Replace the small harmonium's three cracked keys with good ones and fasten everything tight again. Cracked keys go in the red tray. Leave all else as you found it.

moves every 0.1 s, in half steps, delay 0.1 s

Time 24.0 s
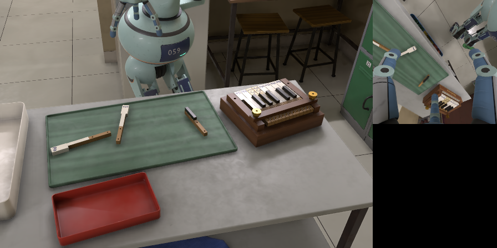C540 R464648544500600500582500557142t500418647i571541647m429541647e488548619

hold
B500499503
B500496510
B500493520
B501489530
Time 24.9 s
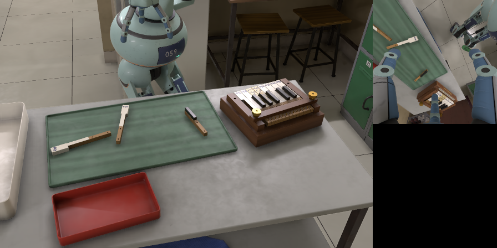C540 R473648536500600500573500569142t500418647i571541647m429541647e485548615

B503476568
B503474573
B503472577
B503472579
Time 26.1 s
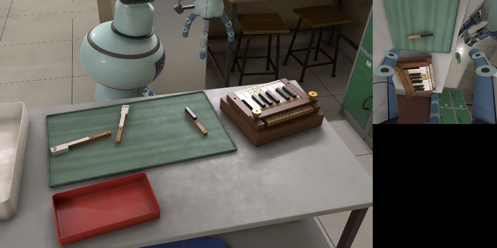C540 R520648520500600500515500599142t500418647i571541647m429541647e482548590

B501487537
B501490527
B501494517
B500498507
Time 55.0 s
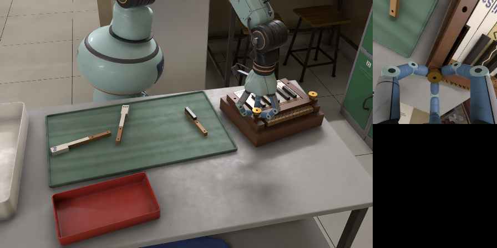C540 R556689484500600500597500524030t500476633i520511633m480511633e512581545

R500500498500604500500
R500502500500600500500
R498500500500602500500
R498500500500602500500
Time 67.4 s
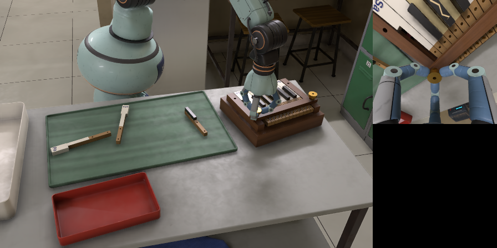C540 R556688484500600500569500427022t500480632i516509632m484509632e512581545

R498500500500398500500
R498500500500398500500
R500498500500398500500
R500498500500398500500
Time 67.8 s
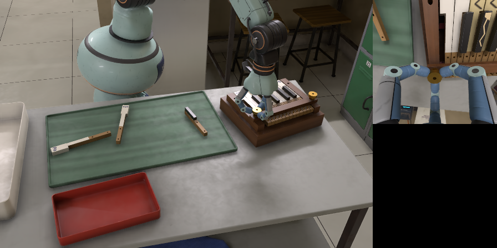C540 R556688484500600500600500506022t500480632i516509632m484510632e512581545

R500498500500398500500
R500498500500398500500
R498498500500396500500
R498498500500398500500
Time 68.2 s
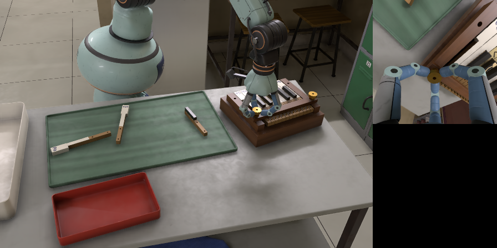C540 R556688484500600500573500568022t500480632i516509632m484510632e512581545

R500498500500398500500
R500498500500400500500
R500496500498398500500
R500496500498404500500t500503499i495496497m505496497
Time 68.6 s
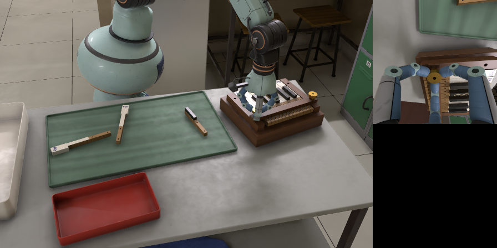C540 R556688484500600500495500600022t500480632i516509632m484510632e512580545

R500496500500440500500
hold
R500496500500498500500
hold
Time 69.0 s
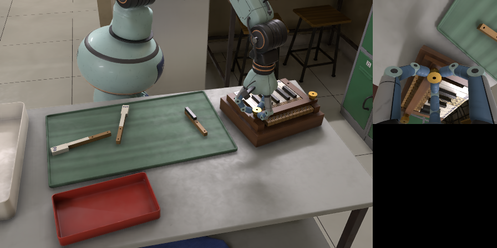C540 R556688484500600500460500592022t500480633i516509632m484509633e512580545

R500498500i496498498m504497498
R500500500t500501499i499499499m501499499
R500500500500502500500t500499500i501501500m499501500
R500500500500508500500t500497500i503502500m497502500
R500500500500518500500t500496500
R500502502500548500500
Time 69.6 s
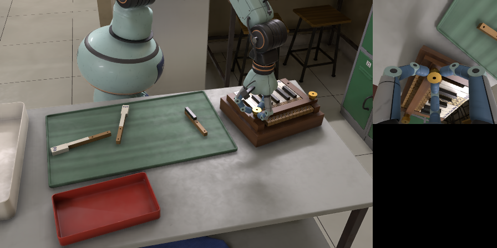C540 R556688484500600500463500593025t500479633i518510633m482510633e512580545

R500502502500578500500t500499500i502501500m498501500
R500500500500592500500i501501500
R500500500500596500500
R500500500500596500500
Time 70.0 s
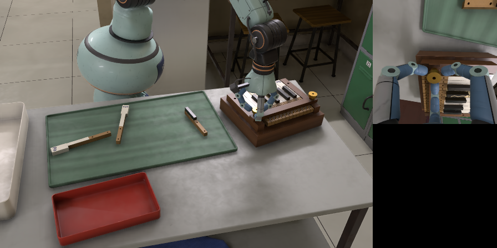C540 R556688484500600500522500597031t500476633i520511632m480512633e512580546

R500500500500596500500
R500500500500596500500
R500500498500594500500
R500500498500598500500
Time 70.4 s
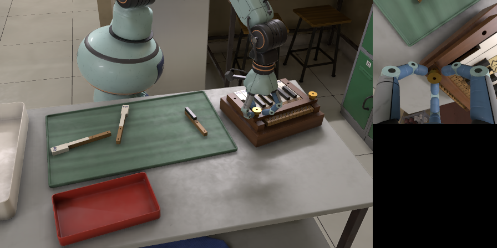C540 R556688484500600500576500565031t500476633i520511632m479512633e512580546

R500500500500596498500
R500500500500596498500
R500500500502596500500
R500500500502596500500
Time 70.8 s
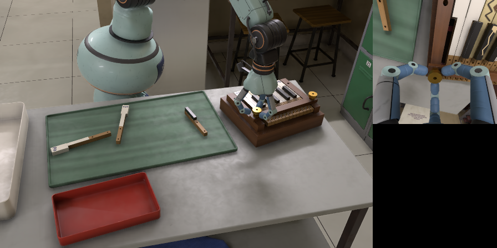C540 R556688484500600500599500487031t500476633i520511632m479512633e512581545

R500500498500596500500
R500500500500598500500
R500500500500590500500
R500500500500554500500
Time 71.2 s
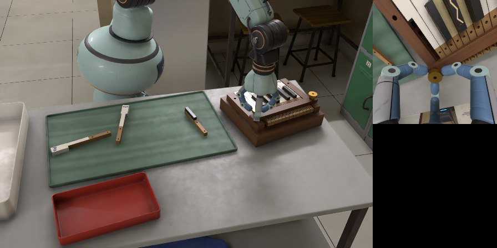C540 R556688484500600500572500430031t500476633i520511632m479512633e512581545

R500500500500520500500
hold
hold
R500500500500498500500t500506499i496498500m505497499
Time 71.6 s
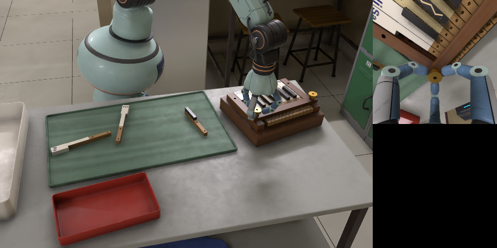C540 R556688484500600500552500415031t500476633i520511632m479512633e512581545

R500500500500496500500
R500500500500492500500t500505500i496498500m505497500
R500500500500484500500t500499500i500499500m504498500
R500500500500452500500t500500499i498498499m502499499
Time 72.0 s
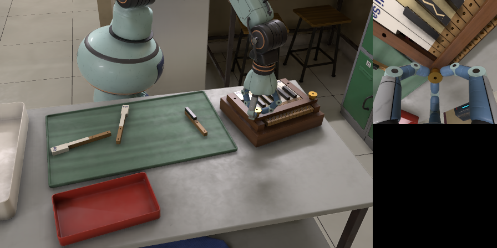C540 R556688484500600500556500417023t500480633i517510633m483510633e512581545

R500500500500420500500t500503498i495497497m504498497
R500500500500408500500t500503498i496497497
R500500500500406500500i496497497
R500500500500404500500i495497497m504498497
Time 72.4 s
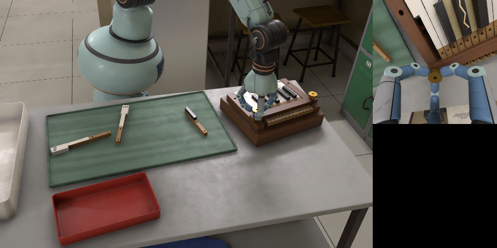C540 R556688484500600500589500455022t500480632i517510633m484509632e512581545

R500500502500404500500t500503498
R500500502500406500500
R500500502500404500500
R500500502500404500500
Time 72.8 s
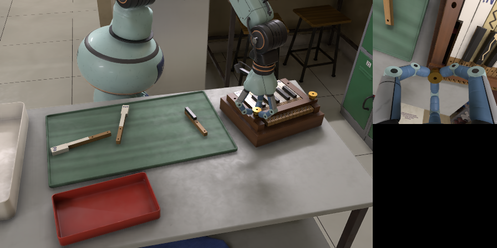C540 R556688484500600500594500535022t500481632i516510632m483509632e512581545

R500500502500404500500
R500498502500404500500
R500498502500404500500
R498498502500404500500
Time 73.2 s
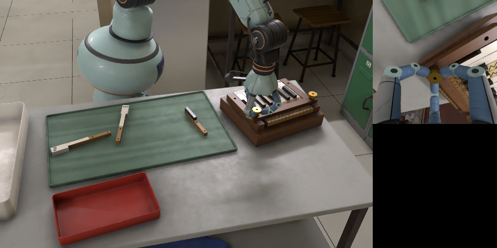C540 R556688484500600501554500584022t500480632i516510632m483509632e512581545

R498498502498404500500
R498498502498404500500
R498496502500410500500
R498498500500444500500
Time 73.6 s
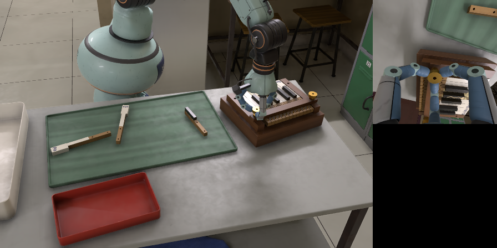C540 R556688484500600500484500599022t500480632i516509632m483508632e512580546

R500498500500482500500
hold
hold
R498492500500508500500
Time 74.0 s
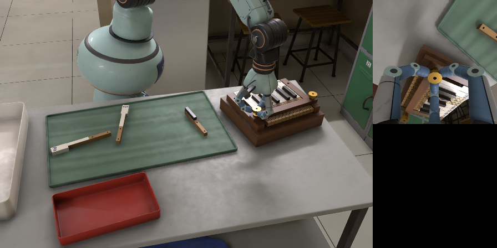C540 R556688484500600500460500591022t500480632i516509632m483508632e512580546

R498484500500516500500
R498478502500524500500
R495476507500530500500t500503499i497496498m505499498
R481482520500534500500
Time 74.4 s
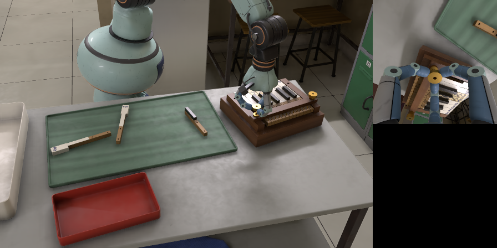C540 R555684485500600500473500596022t500480632i516509632m483509632e511578547

R470490530500534500500
R463498537500534500500
R458504541500536500500i495498497
R458508541500536500500
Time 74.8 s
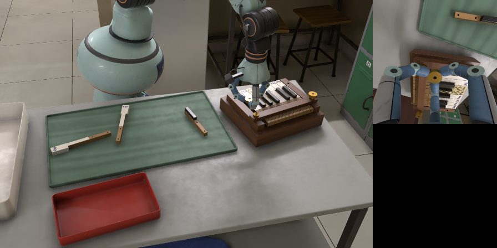C540 R548682492500600500499500600022t500480632i517508632m484509632e507570553

R460510539502536500500
R460512539502536500500
R460514539500536502500
R460514541500536502500
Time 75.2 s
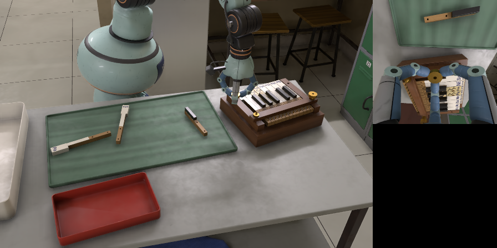C540 R540684499500600500523500597022t500480632i517509632m484509632e504566556

R460514541502536500500
R458512541502536500500
R458512539500536500500
R460514539500534500500i495497497m503497498
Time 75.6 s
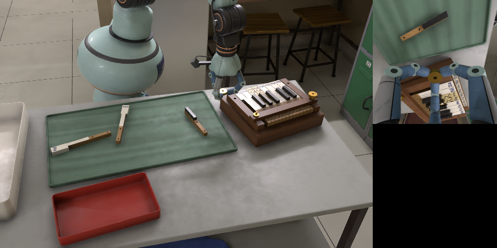C540 R531687508500600500549500587022t500480632i517509632m484509632e500562561

R463516537500534500500
R463520537502536502500
R463522535502536502500
R467528534500534500500
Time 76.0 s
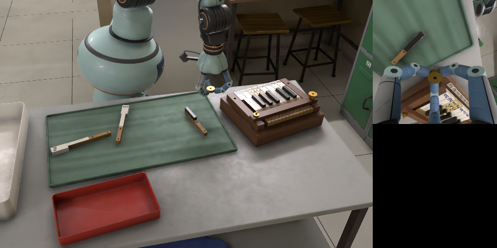C540 R522692518500600500573500568022t500480632i517509632m484508632e497559564

R467534532500536500500
R470538530500536500500
R474540527500536500500
R481540518500534500500
